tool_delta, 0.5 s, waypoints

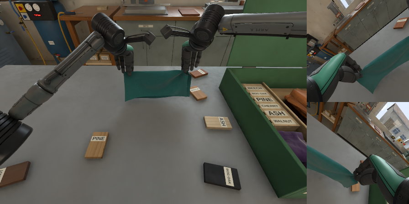R 125 278 493, 1 100 7, 3 -7 100, 0, tips 14 39 125, 21 50 125, 3 49 126, -12 47 122, -28 49 110. L -94 291 493, 0 100 8, -3 8 -100, 0, tips 14 -37 126, 20 -52 126, 4 -50 127, -12 -47 122, -28 -49 109. Base. Head 0 32. Camera 1241, 0 68 73, 100 0 0

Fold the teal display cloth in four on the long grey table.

R491466493498500498500t503516494i499490496m501495498r500500500l500500500 L508534494502500497501t502479493i500510496m501508496r500500500l500500500 B500500500 E500500
